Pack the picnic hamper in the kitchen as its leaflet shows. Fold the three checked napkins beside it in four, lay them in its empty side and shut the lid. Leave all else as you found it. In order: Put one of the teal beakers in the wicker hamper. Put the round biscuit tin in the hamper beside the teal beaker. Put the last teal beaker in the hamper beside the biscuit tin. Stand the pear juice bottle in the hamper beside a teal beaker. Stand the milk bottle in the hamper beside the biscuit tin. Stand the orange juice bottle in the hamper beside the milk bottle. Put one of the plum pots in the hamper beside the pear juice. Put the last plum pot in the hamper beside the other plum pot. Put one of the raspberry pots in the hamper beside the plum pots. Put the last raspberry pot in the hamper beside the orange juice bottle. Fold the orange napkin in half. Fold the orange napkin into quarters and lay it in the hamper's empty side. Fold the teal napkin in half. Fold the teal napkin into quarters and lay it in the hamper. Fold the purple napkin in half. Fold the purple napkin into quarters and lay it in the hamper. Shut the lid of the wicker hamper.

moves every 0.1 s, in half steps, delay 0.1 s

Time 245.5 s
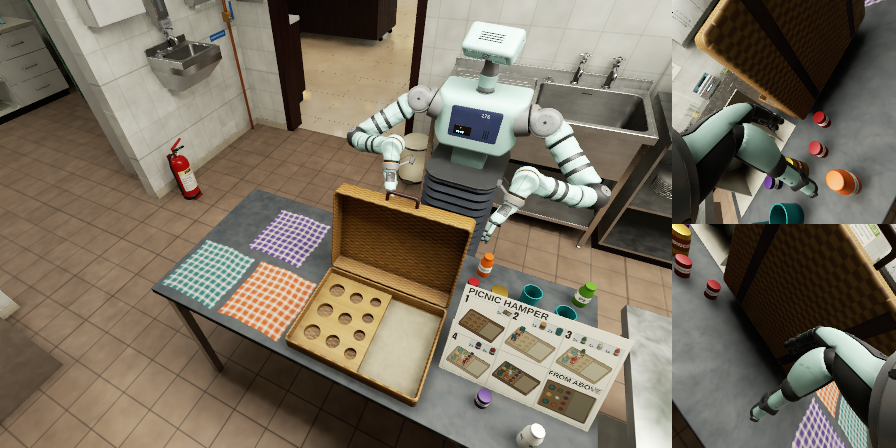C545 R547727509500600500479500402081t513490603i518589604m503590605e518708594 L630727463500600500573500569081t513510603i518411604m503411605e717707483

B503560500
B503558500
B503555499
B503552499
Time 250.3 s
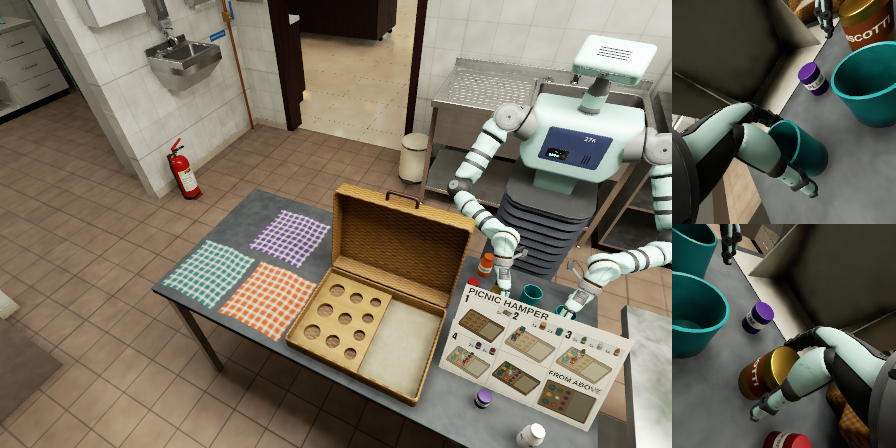C545 R634771430500600500483500401081t513490603i518589604m503590605e612725523 L681773409500600500570500572081t513510603i518411604m503410605e768726448

hold
L500498503
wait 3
Rt500505501i500495501m500494500 Lt500495501i500505501m500506500
R498498501t500511501i500489501m500489500 Lt500489501i500511501m500511500
Rt500511501i500488501m500488500 Lt500489501i500512501m500512500
Rt500513500i500488500m500488500 Lt500488500i500512500m500512500
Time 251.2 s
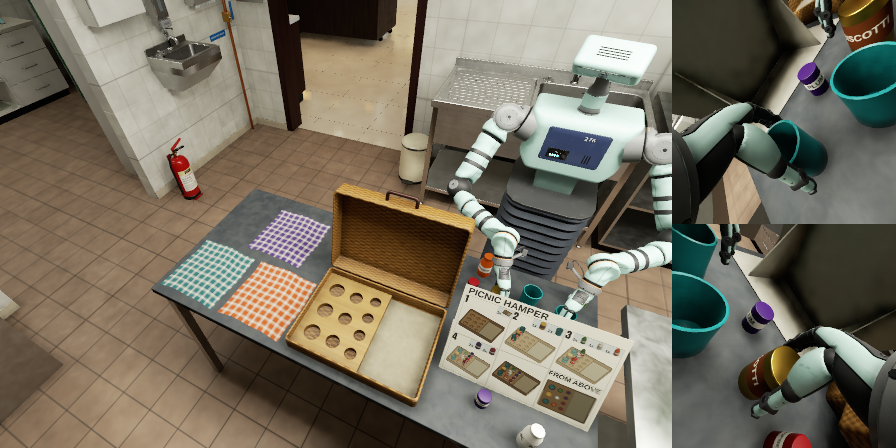C545 R633771430500600500483500401077t513494604i518584605m503584605e612725523 L681773409500600500570500572077t513506604i518416605m503416605e768726448

Rt500511500i500489500m500488500 Lt500489500i500511500m500512500
Rt500512500i500489500m500488500 Lt500488500i500511500m500512500
Rt500504500i500499500m500499500 Li500504500m500503500
Rt501516498i500492499m500498499 Lt501478498i500510499m500505499
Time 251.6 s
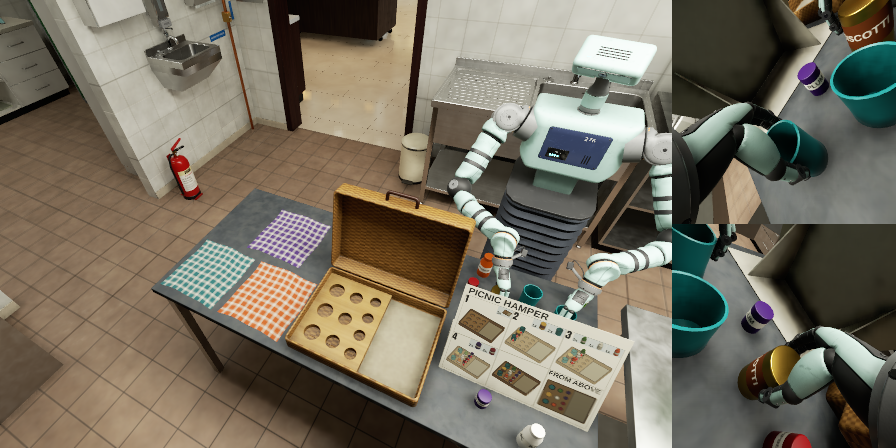C545 R633771430500600500483500401051t513507605i518571606m503570605e612725523 L681773409500600500570500572054t513495605i518430606m503428606e768726448

Rt502529495i499484498m500494499 Lt502465493i499518497m500509498
Rt502535492i499478496m500489498 Lt502465493i499520497m500511498
Rt502532492 Lt502465491i499523496m501514497
Rt503534491i500475495m501486497 Lm501515497
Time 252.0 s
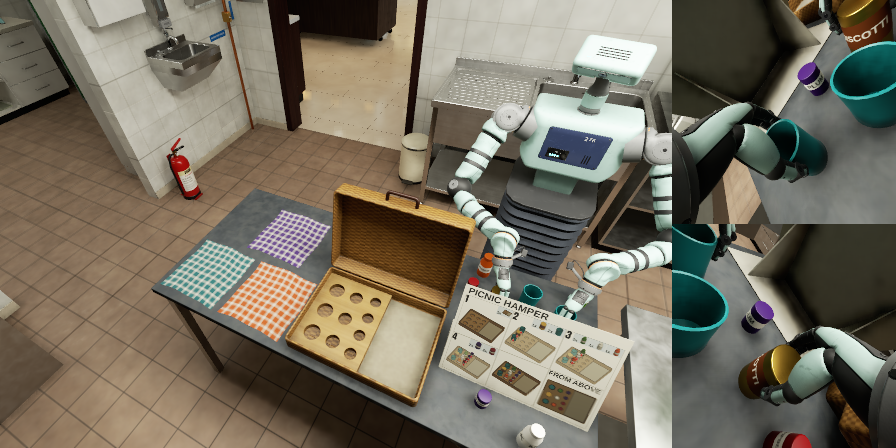C545 R633771430500600500483500401048t512510604i518571605m503571605e612725523 L681773409500600500570500572051t513492605i518430606m503428605e768726448

hold
Ri499475495 Lt503466491
Rm500487497
R503488503 L501490502
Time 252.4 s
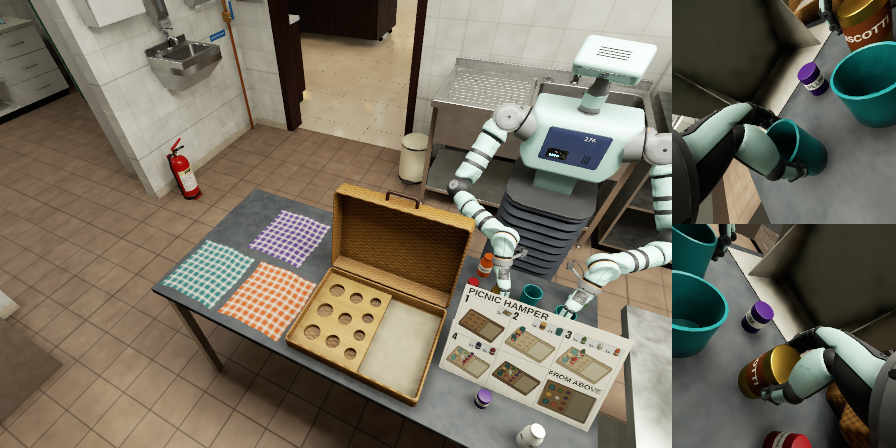C545 R633771430500600500483500401048t512510605i518570605m504570605e612725523 L681773409500600500570500572050t513492605i518430606m503428605e768726448

R503472503 L501478502
R500454503 L500464503
R498440501 L500454503
R501432502 L500446503
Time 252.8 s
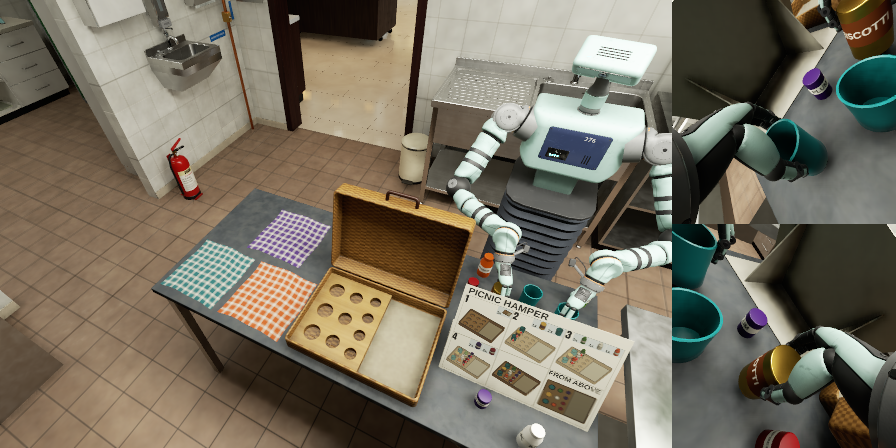C545 R634766430500600500483500401048t512510605i517570605m503570605e611724523 L681769409500600500570500572050t513492605i518430606m503428605e769725447

R501428502 L501444502
R500428503 L501444502
R500428503 L501444502
R498436510 L500446503
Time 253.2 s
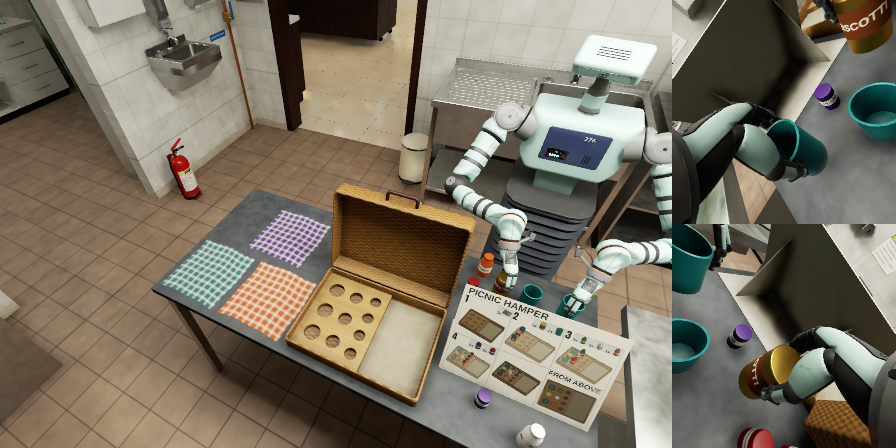C545 R633749431500600500483500401048t512510605i517570605m503570605e608720521 L681756409499600500570501572050t513492604i518430606m503428605e769722444

R493444519 L500446503
R485456534 L503446503
R478468548500502500500 L508450506
R473476558 L519456513
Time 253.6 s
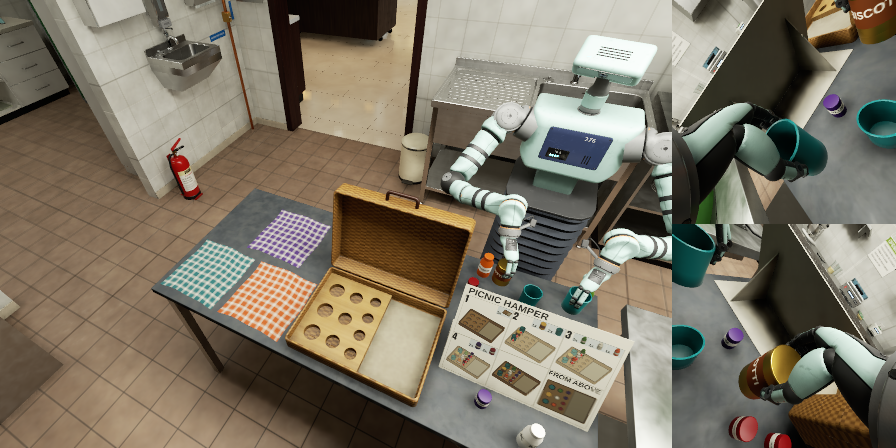C545 R632739434500600500483500401048t512510605i517570605m503570605e604717522 L681746409499600500570500572050t513492604i518430606m503428605e768719441

R472480562500502500500 L526462517500502497500
R473482563 L534468521
R473482560502502499500 L538470523500502500500
R473480560 L541472523
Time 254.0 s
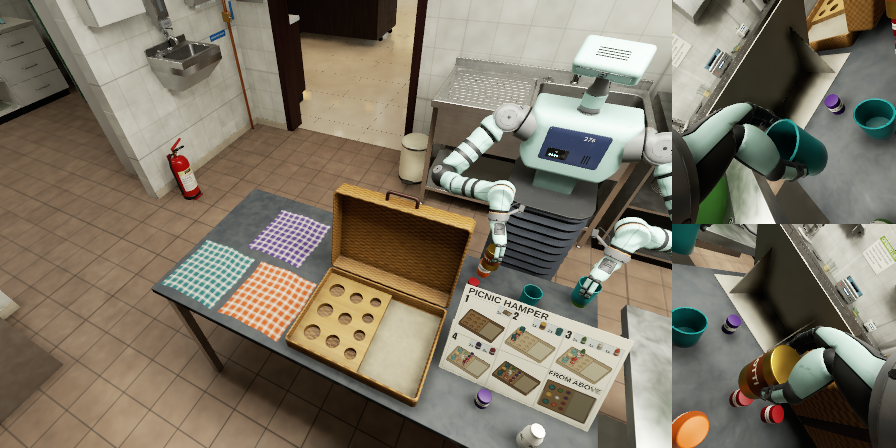C545 R625735449500600499482499402048t512510605i517570605m503570605e598716533 L687737413500600500570500571050t513492604i518430606m503428605e773716439

R472482562501504502500 L541472523502504499500
R475484556 L537474521
R478484548 L533478519
R483488539 L526482515500502500500
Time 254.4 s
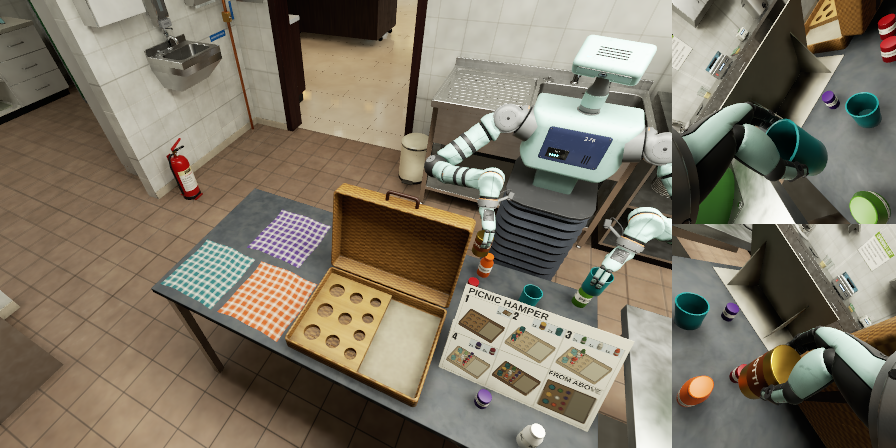C545 R619731461499600499480499402048t512510605i517570605m503570605e592713545 L696732418500600500572500570050t513492605i518430606m503428605e782712440

R488492526502502499500 L516488510
R493494517 L510492505
L505494503
hold
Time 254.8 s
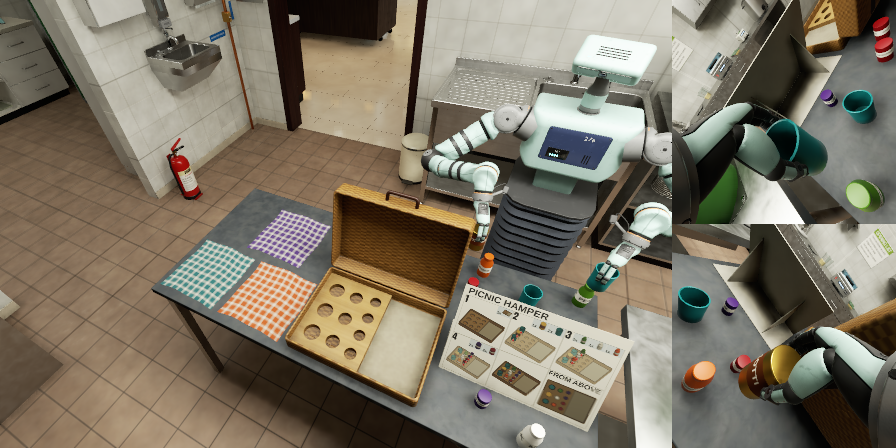C545 R617730466500600500479500402048t512510605i517570605m503570605e590711552 L699730420500600500572500569050t513492604i518430606m503428605e786711440

hold
R501496502
B500499500
B500497500
B499493500
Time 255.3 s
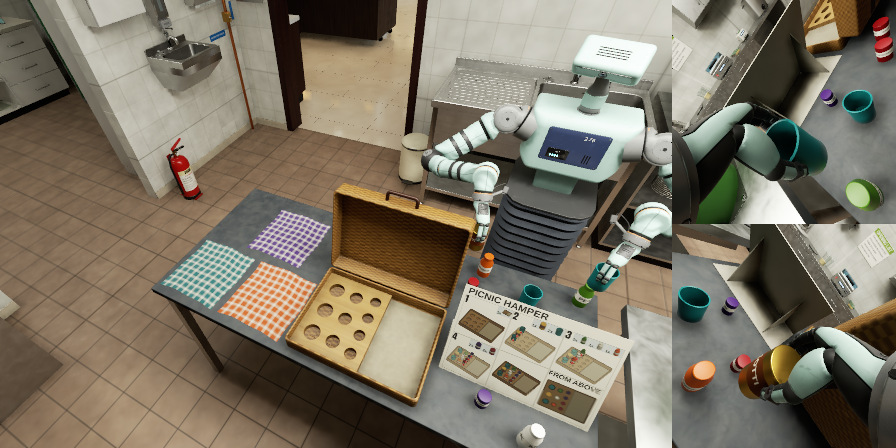C545 R616730466500600500479500402048t512510605i517570605m503570605e589711552 L699730420500600500572500569050t513492605i518430606m503428605e786710440

B499489500
B499485500
B499482500
B498478500
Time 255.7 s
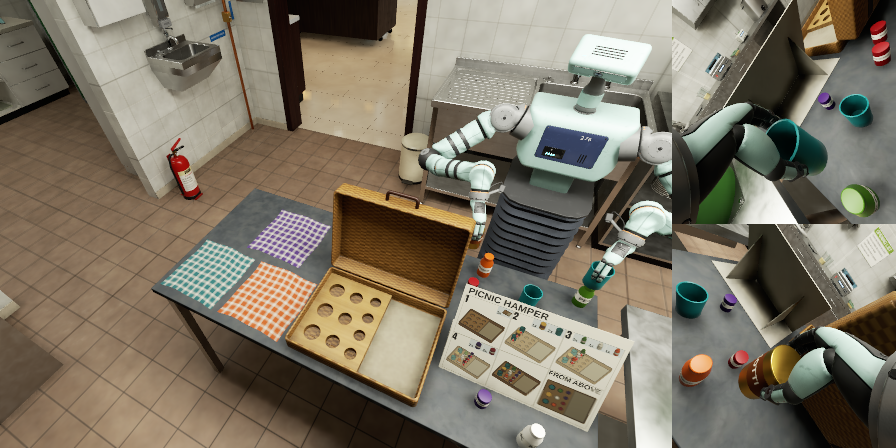C545 R613730469500600500479500402048t512510605i517570605m503570605e585711554 L696730422500600500572500569050t513492604i518430606m503428605e782710443

B498474500
B498471501
B498468501
B497464500
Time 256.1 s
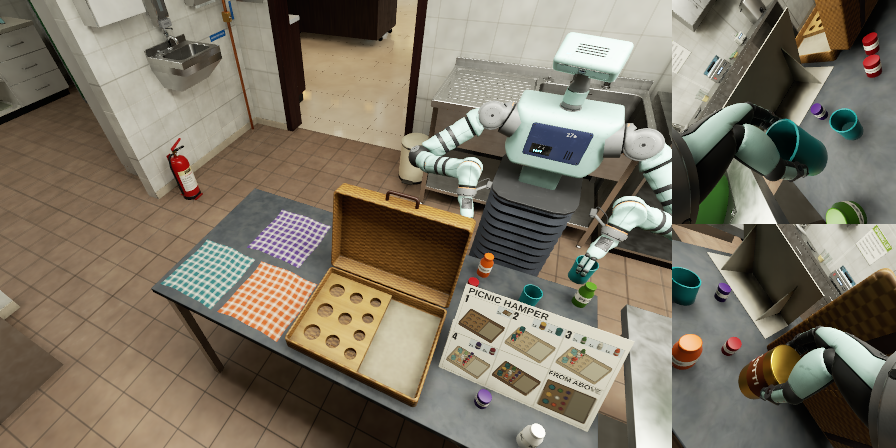C545 R604730475500600500479500402048t512510605i517570605m503570605e576711560 L686730428500600500572500569050t513492604i518430606m503428605e773710449

B497461500
B497457500
B496454500
B496452501
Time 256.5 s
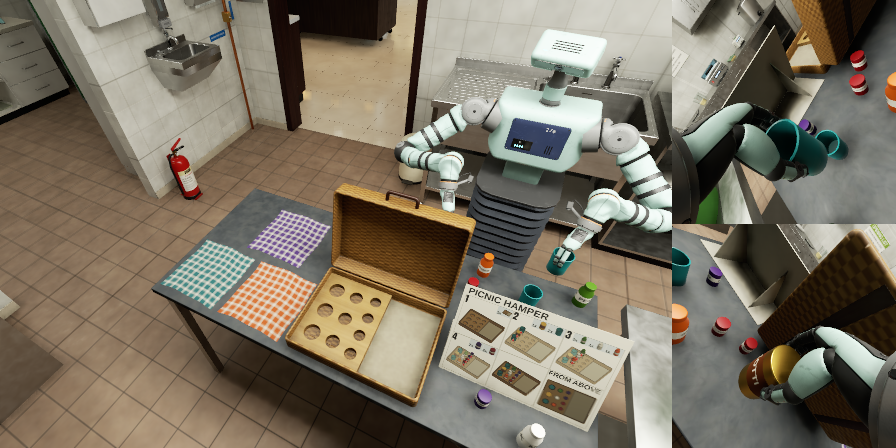C545 R589730484500600500479500402048t512510605i517570605m503570605e562711570 L672730438500600500572500569050t513492604i518430606m503428605e758710459

B496449501
B496447500
B496444500
B496441501
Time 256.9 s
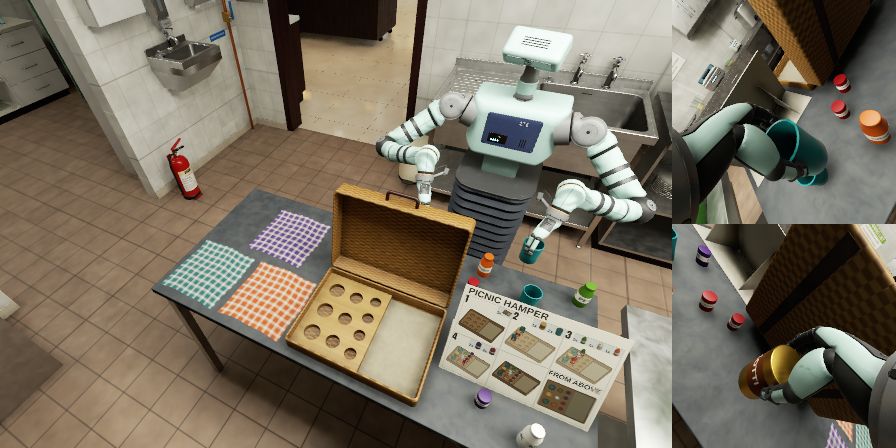C545 R570730497500600500479500402048t512510605i517570605m503570605e543711582 L653730450500600500572500569050t513492604i518430606m503428605e740710472

B496439501
B495437500
B495435500
B495433501
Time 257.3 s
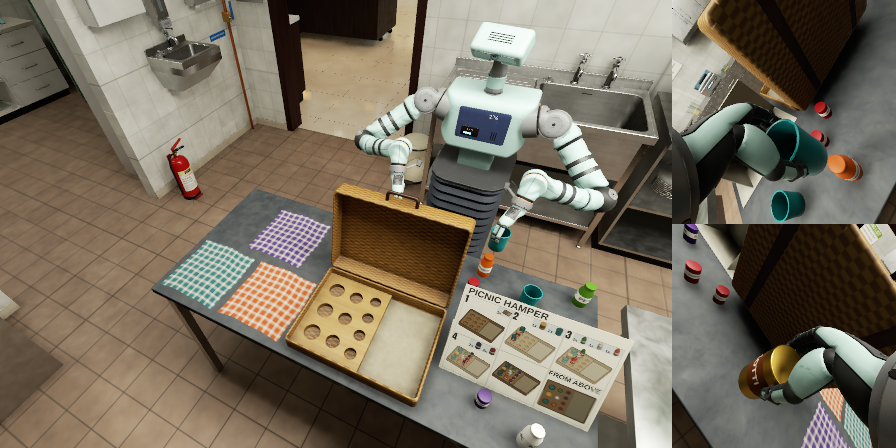C545 R551730509500600500480500402048t512510605i517570605m503570605e520711597 L633730463500600500572500569050t513492605i518430606m503428605e717710487

B495432501
B495430500
B495430500
Li498523495m502514497 B495428501
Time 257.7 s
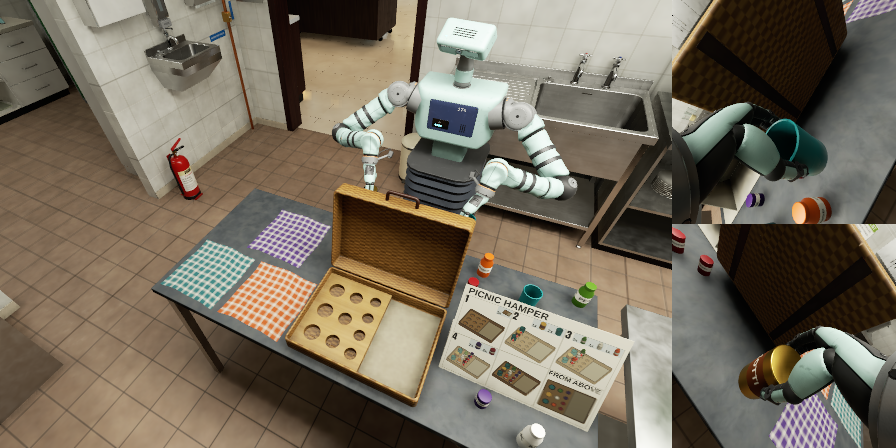C545 R522730528500600500480500402048t512510605i517570605m503570605e494711614 L605730482500600500572500569050t513492604i518430606m503428605e692710504

B494427501
B494427501
B495426500
B495426500
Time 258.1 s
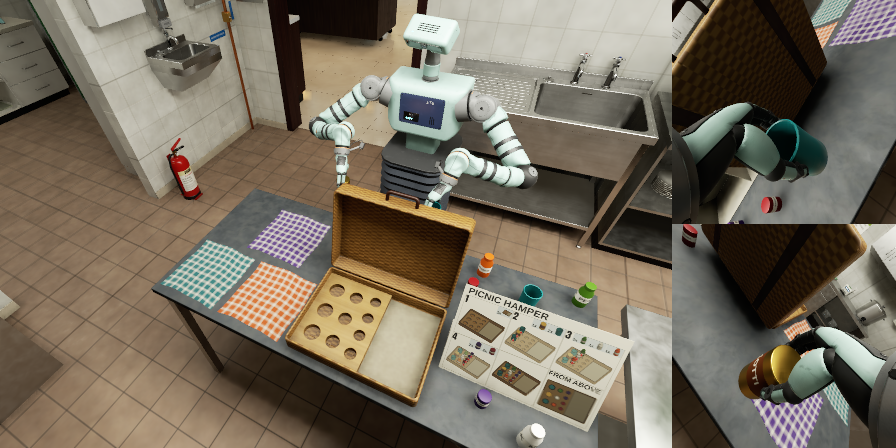C545 R495730546500600500480500402048t512510605i517570605m503570605e467711631 L578730500500600500572500570050t513492604i517430605m503428605e665710522

B494426501
B494426501
B495427501
B495427500
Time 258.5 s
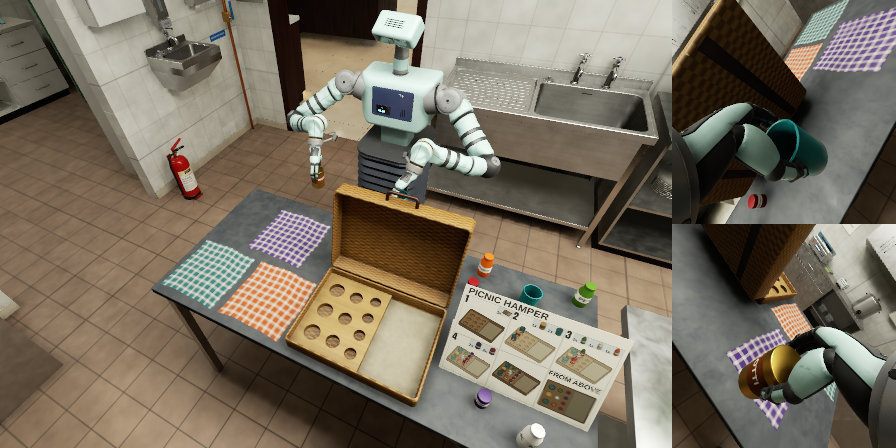C545 R467730564500600500480500402048t512510605i517570605m503570605e439711649 L550730518500600500572500570050t513492604i517430605m503428605e637710540

B494427500
B494429501
B495430501
B495430500
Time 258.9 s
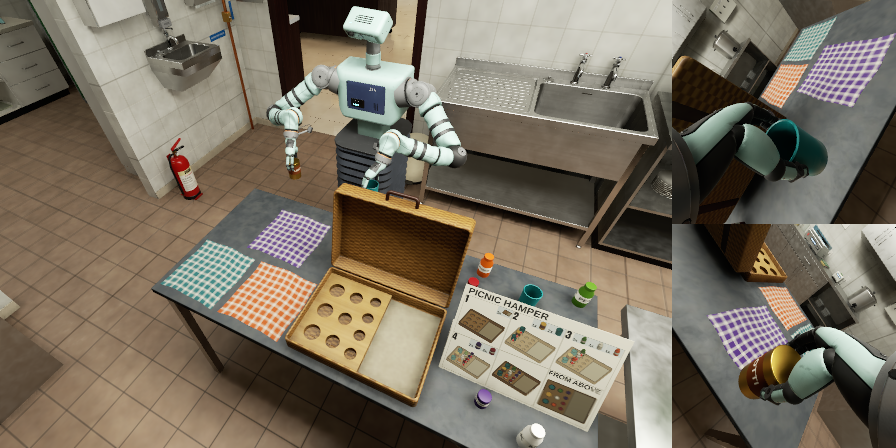C545 R440730582500600500480500402048t512510605i517570605m503570605e412711667 L523730536500600500571500570050t513492604i517430605m503428605e610710558

B495432500
B495434501
B495435501
B495437501
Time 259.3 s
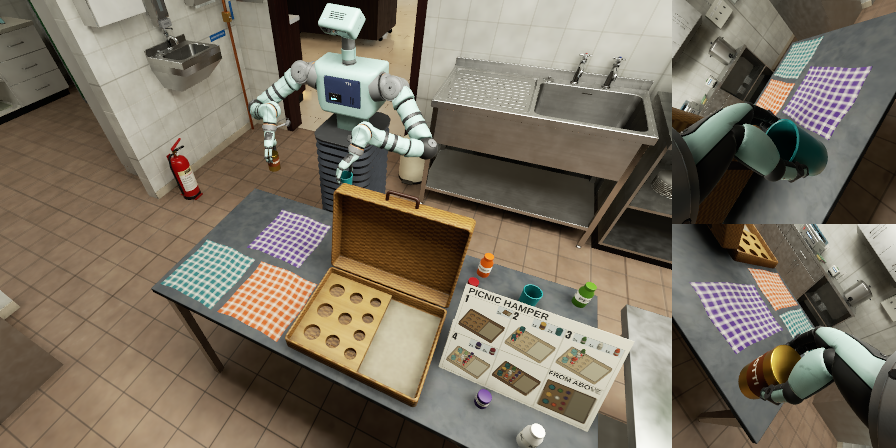C545 R414730598500600500480500402048t512510605i517570605m503570605e386711683 L498730553500600500571500570050t513492604i517430605m503428605e584710575

B496440500
B496442500
B496445501
B496447501
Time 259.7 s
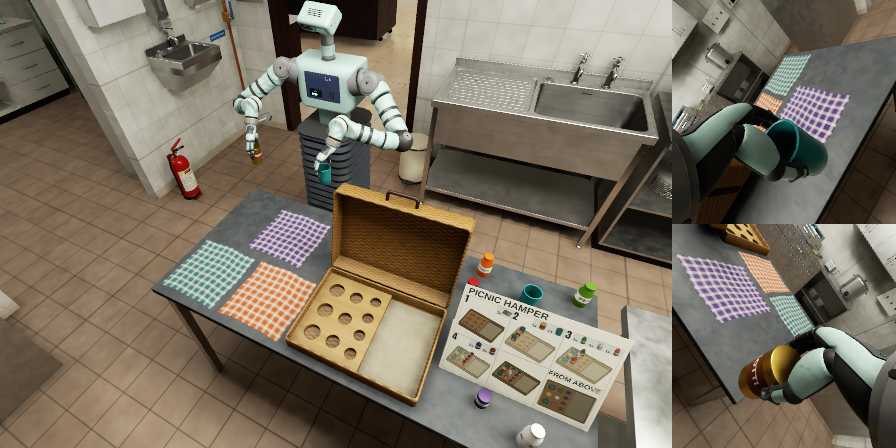C545 R394730611500600500480500402048t512510605i517570605m503570605e363711698 L477730566500600500571500570050t513492604i517430605m503428605e561710590

B496449500
B496452500
B497455500
B497459500
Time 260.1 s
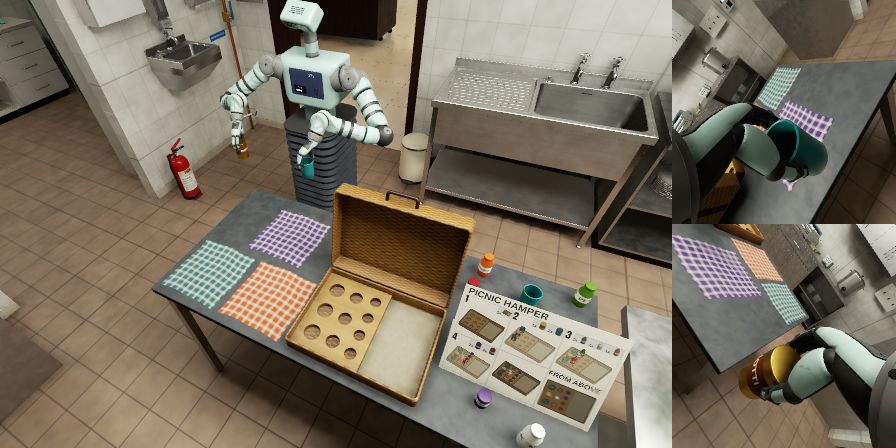C545 R375730624500600500481500402048t512510605i517570605m503570605e344711710 L458730578500600500571500570050t513492604i517430605m503428605e542710602

B497462501
B497465501
B498468500
B498471500
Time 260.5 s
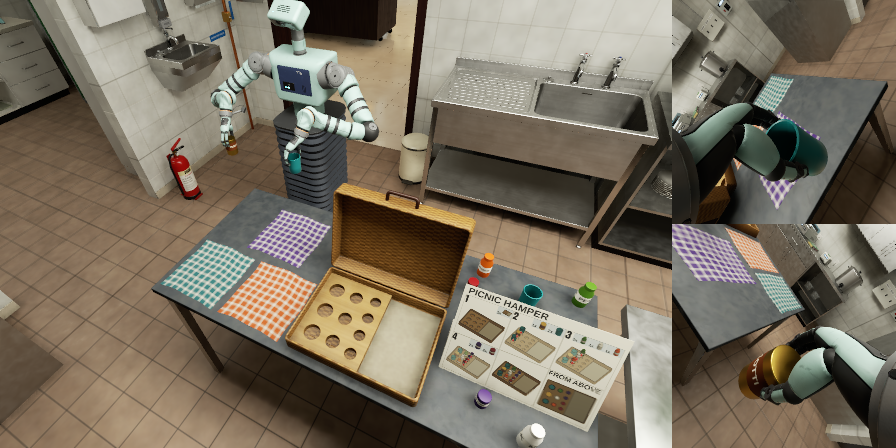C545 R358730634500600500481500402048t512510605i517570605m503570605e329711719 L441730589500600500571500570050t513492604i517430605m503428605e528710612

B498475500
B498479500
B499482500
B499486500
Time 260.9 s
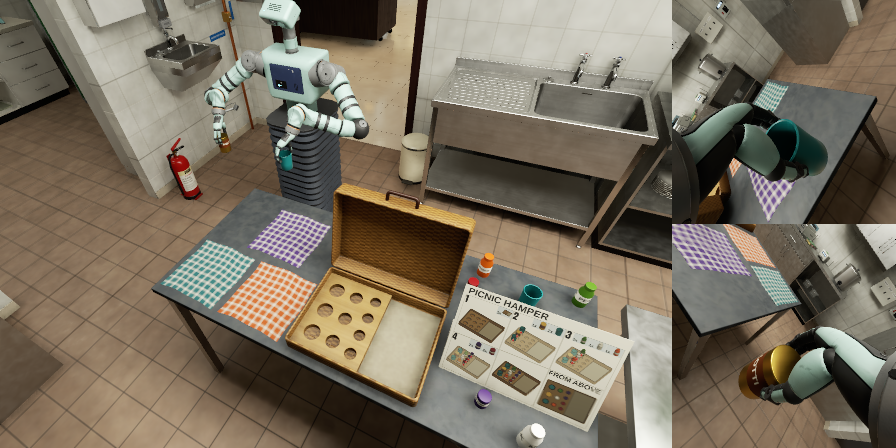C545 R348730641500600500481500402048t512510605i517570605m503570605e320711725 L431730596501600500571500570050t513492604i517430605m503428605e518710618

B499490500
B499493500
hold
B500498503
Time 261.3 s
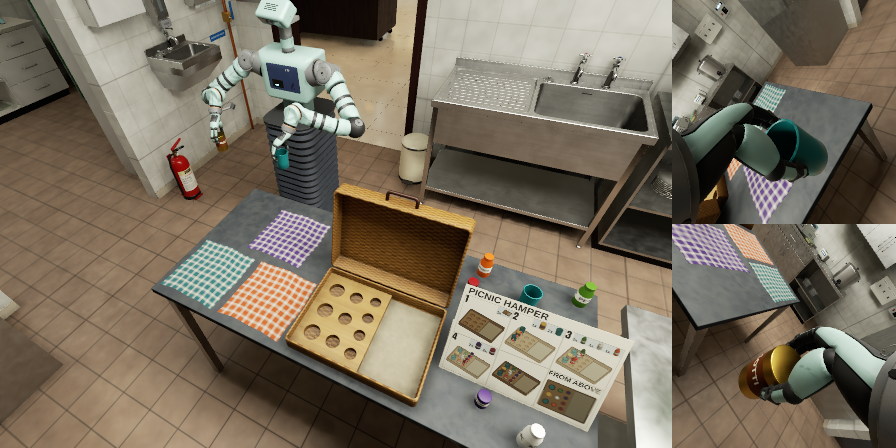C545 R344730643500600500481500402048t512510605i517570605m503570605e316711728 L427730598500600500571500570050t513492604i517430605m503428605e514710621

B500494509
B500488515
B501483521
B501479528
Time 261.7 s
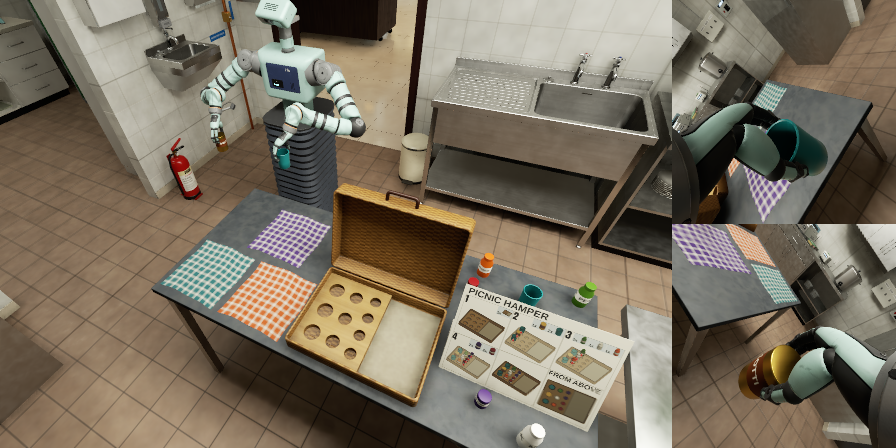C545 R344730642500600500483500401048t512510605i517570605m503570605e313711726 L429730599500600500569500572050t513492604i517430605m503428605e514710624

B501473535
B501468541
B501464547
B502460552
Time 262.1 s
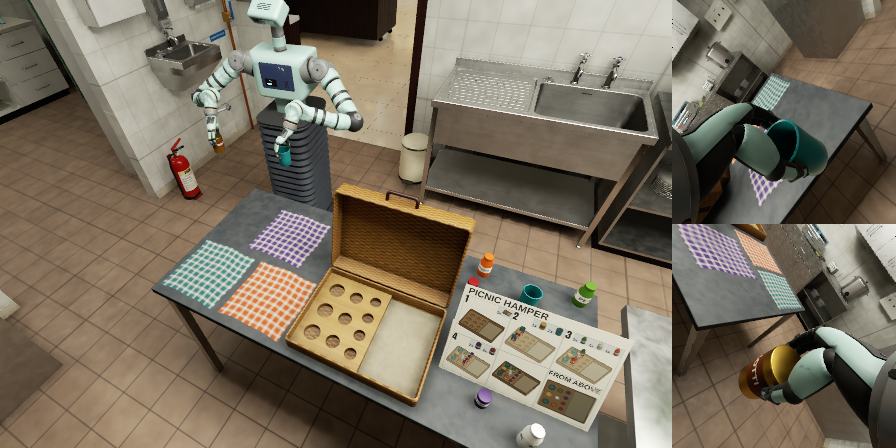C545 R341730639500600500492500400048t512510605i517570605m503570605e301711718 L429730603500600500563500578050t513492604i517430605m503428605e512710638

B503456557
B503453562
B503449566
B503446570
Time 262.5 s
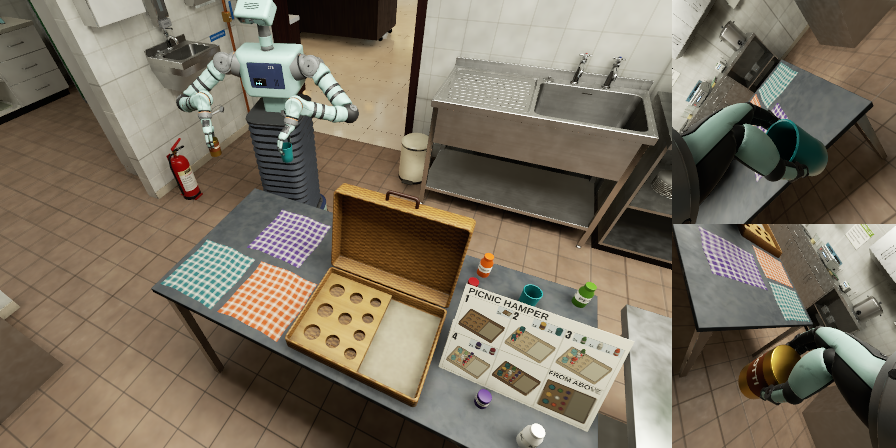C545 R338730630500600500511500401048t512510605i517570605m503570605e285711702 L431730612500600500547500589050t513492604i517430605m503428605e506710660

B503444573
B504442576
Lt502467492i499522496 B505439579
B505438581
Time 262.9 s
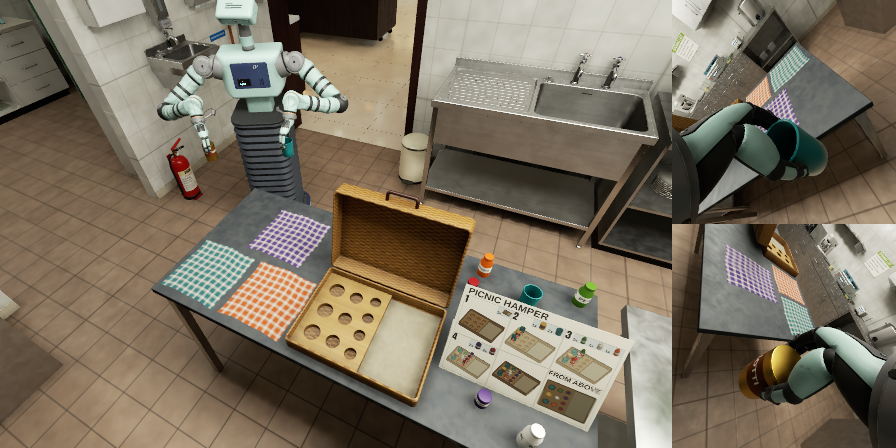C545 R336730620500600500533500406048t512510605i517570605m503570605e268711678 L430730624500600500525500597050t513492604i517430605m503428605e493710686

B504437582
Lt503466491 B504436582
B505436582
B505437582
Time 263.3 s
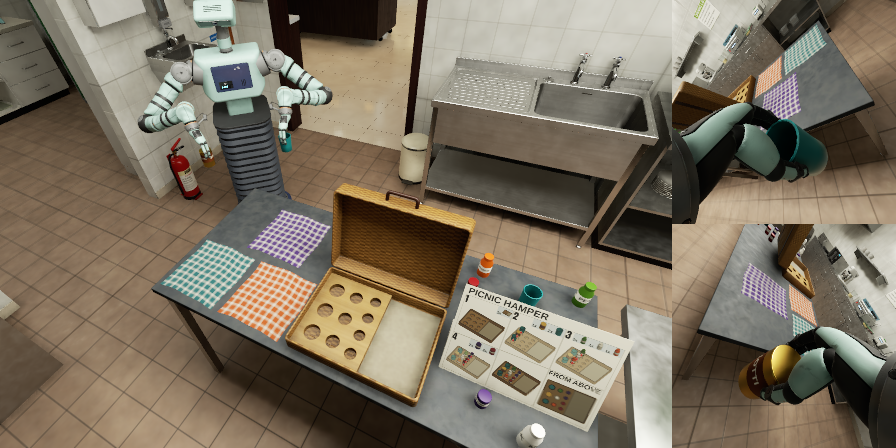C545 R336730608500600500556500417048t512510605i517570605m503570605e256711647 L427730635500600500500500600051t513492604i517430605m503428605e472710712

B505438581
B505439580
B504441577
B504443574
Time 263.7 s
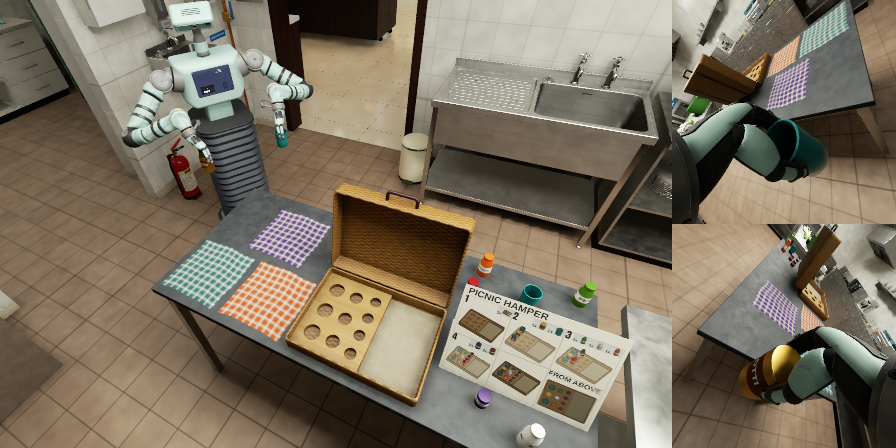C545 R339730598500600500573500432048t512510605i517570605m503570605e252711614 L421730644500600500478500598050t513492604i517430605m503428605e445710731

Lt502467492 B504446571
B503448567
Rt504535490m501488498 B502451563
B503454559
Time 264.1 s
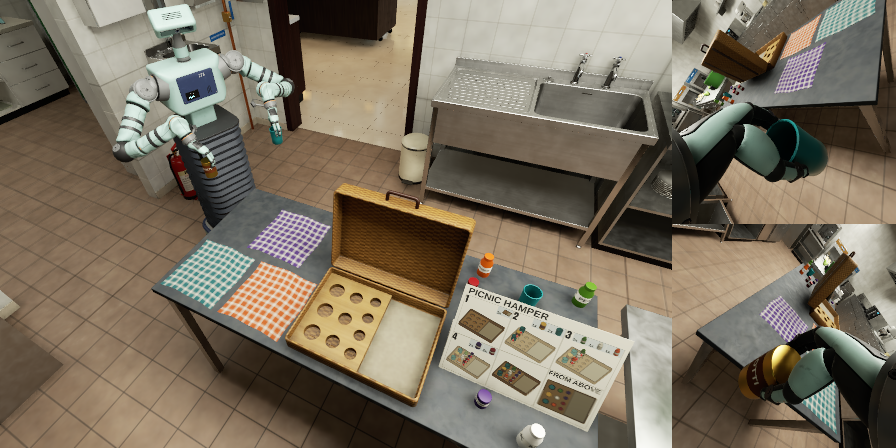C545 R345730587500600500588500452048t512510605i517570605m503570605e255711585 L413730653500600500454500589051t513492604i517430605m503428605e418710742

B503458554
B502463549
Lt502468493i499521497m501513498 B501467543
B501472537
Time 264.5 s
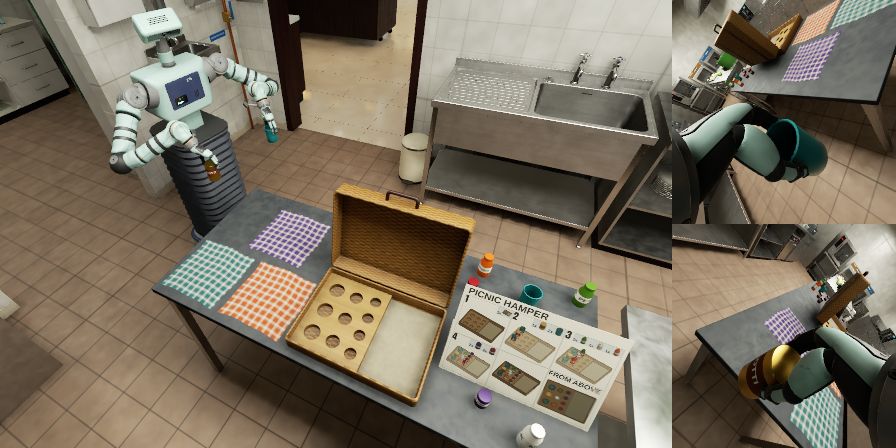C545 R350730580500600500595500468048t513510605i517571605m503570605e263711564 L406730657500600501440500580051t513492604i517430605m503428605e396710746

B501477531
B500481524
Lt502466492i499522496 B500486517
B500492511
